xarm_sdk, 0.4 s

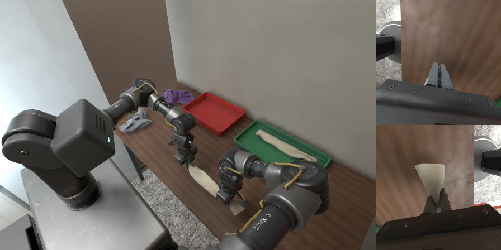R 443 -82 900, -1 0 -100, -100 0 1, 10. L 445 186 902, 0 0 -100, 100 1 0, 6. Base. Camera 98 -310 1755, 44 58 -68, 73 -67 -9
right.set_servo_cartesian([442.8, -81.7, 900.2, 179.6, -0.3, -89.8])
right.set_gripper_position(76)
left.set_servo_cartesian([444.5, 186.0, 901.5, -179.9, 0.0, 90.5])
left.set_gripper_position(43)
base.move(0.0, 0.0, 0.0)

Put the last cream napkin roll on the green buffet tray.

right.set_servo_cartesian([447.0, -86.1, 901.3, 179.6, -0.3, -89.8])
right.set_gripper_position(57)
left.set_servo_cartesian([449.1, 182.0, 902.7, -180.0, 0.0, 90.5])
left.set_gripper_position(37)
